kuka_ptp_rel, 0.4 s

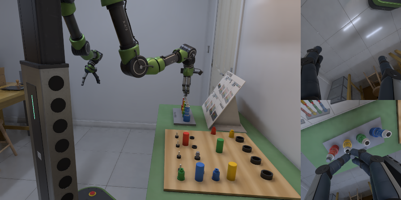R joints 9 12 94 19 -75 148, 584 -273 161, -6 -2 -100, -92 -38 6, 1, tips 0 -10 145, 12 8 147, -12 9 147. L joints 41 32 53 -28 -115 -46, 443 593 98, 0 0 -100, -100 0 0, 126, tips 0 75 145, 12 -74 147, -12 -74 147. Torso joints 765. Base. Camera -451 -983 433, 69 68 -26, 70 -71 2

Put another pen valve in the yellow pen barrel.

R: PTP_REL {A1 -0.44, A2 0.27, A3 -1.39, A4 -0.21, A5 1.07, A6 0.08}
R: GRIP(0.0)
L: PTP_REL {A1 0.01, A2 0.04, A3 -0.10, A4 0.01, A5 0.05, A6 0.01}
